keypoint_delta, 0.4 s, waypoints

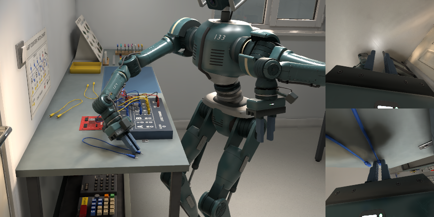R -81 610 1145, 62 70 -35, 50 0 87, 10. L 328 448 944, 8 99 -15, -91 1 -41, 26. Base. Camera 628, 1 36 93, 100 -4 0

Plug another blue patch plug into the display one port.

R524350510467542548453542533 L500500500 B500500500
